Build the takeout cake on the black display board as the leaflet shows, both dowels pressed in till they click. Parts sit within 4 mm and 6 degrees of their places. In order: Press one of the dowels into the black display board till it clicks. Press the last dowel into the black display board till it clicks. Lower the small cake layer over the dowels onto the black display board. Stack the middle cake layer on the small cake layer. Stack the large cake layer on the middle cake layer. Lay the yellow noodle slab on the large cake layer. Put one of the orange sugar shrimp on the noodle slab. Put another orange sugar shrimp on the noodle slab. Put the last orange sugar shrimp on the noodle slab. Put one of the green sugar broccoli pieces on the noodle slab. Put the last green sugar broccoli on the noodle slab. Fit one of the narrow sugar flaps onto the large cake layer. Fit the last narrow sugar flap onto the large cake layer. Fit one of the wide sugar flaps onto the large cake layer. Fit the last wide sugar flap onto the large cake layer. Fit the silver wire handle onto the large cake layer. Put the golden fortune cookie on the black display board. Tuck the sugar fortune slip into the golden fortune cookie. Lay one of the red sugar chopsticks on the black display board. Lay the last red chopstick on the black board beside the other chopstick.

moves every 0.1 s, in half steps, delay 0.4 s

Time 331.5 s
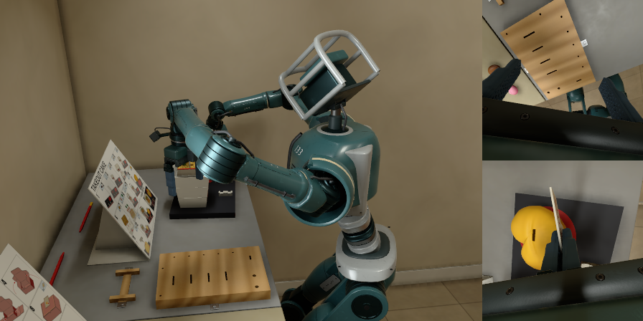C522 R467675701480591536592505539002e551613688 L463638539500600500553500585110e493588470

R518548503515486506500e525532508
R510556502e509530505
R501556502503498500500e490520500
R498548501
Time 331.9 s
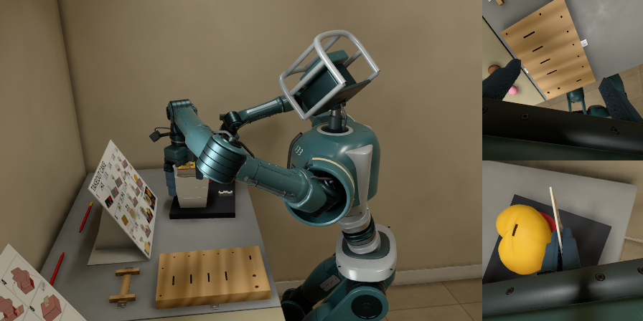C522 R475678703465579550583502556002e564616692 L463638539500600500553500585110e493588470

R500538500
R502522499
hold
hold
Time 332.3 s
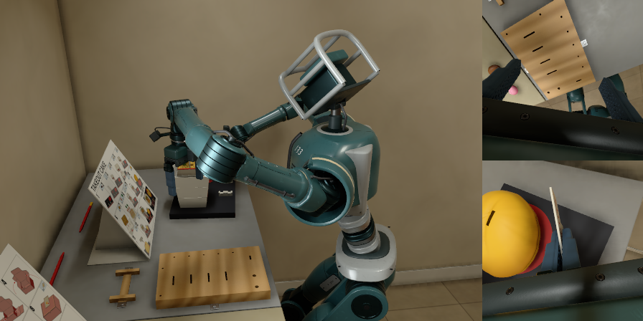C522 R476690703461576552580500560002e566622693 L463638539500600500553500585110e493588470

hold
R500504500
R500508500
R500512500
R499512498
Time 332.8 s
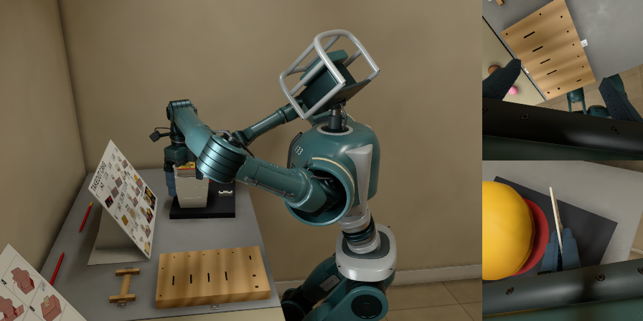C522 R477694703461576552580500560002e565623693 L463638539500600500553500585110e493588470

R500512500500502500500
R500510500
hold
hold
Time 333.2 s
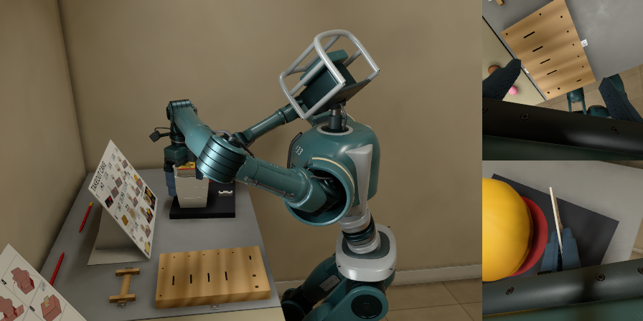C522 R477696703461576552580500560002e564624693 L463638539500600500553500585110e493588470

hold
R498502501497498500500
R498502501497498500507
hold
hold
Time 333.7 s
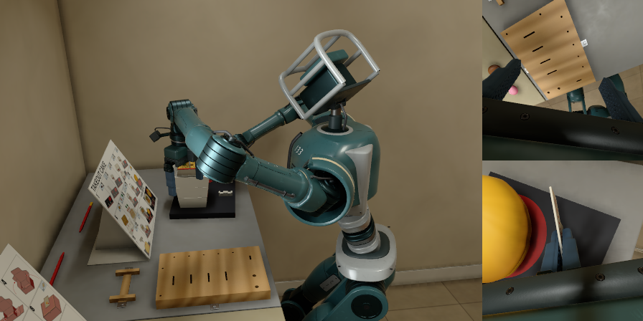C522 R477697703462576553581500559002e563624693 L463638539500600500553500585110e493588470

hold
hold
hold
hold
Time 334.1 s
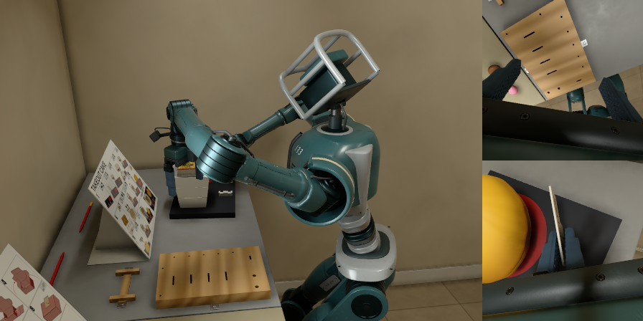C522 R476697703462577551580501560009e564624693 L463638539500600500553500585110e493588470

R500500500499500498500
R500500500496500495500
R500498500495500497500
R500498500495500497500
R500500500495500497500
